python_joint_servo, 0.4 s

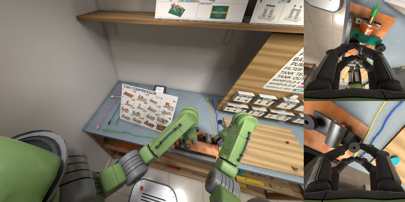R joints 22 1 35 80 112 157 149, 468 -355 71, 0 0 -100, 52 -86 0, 22, tips 18 -19 147, 18 19 147, -18 6 143, -18 -7 144. L joints -42 -10 64 64 58 -134 -72, 406 -141 142, 7 -25 -97, 97 23 1, 0, tips 18 4 145, 18 -5 146, -18 -5 146, -18 5 146. Torso joints 779. Base. Camera 107 18 765, 65 15 -74, 23 -97 0
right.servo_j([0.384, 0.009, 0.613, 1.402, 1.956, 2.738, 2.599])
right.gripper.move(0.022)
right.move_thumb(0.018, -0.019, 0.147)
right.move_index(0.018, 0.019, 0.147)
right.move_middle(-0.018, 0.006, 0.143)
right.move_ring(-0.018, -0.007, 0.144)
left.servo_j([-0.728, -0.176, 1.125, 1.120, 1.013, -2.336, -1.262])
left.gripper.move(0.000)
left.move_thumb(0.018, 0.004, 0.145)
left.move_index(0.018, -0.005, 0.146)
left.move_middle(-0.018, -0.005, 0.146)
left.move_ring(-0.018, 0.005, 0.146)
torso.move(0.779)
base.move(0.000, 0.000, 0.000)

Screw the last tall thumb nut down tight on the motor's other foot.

right.servo_j([0.392, 0.007, 0.655, 1.344, 2.003, 2.686, 2.323])
right.gripper.move(0.030)
right.move_thumb(0.018, -0.024, 0.147)
right.move_index(0.018, 0.024, 0.147)
right.move_middle(-0.018, 0.012, 0.144)
right.move_ring(-0.018, -0.013, 0.144)
left.servo_j([-0.724, -0.179, 1.099, 1.127, 1.003, -2.309, -1.282])
left.move_thumb(0.018, -0.013, 0.137)
left.move_index(0.018, 0.022, 0.131)
left.move_middle(-0.018, 0.019, 0.132)
left.move_ring(-0.018, -0.019, 0.132)
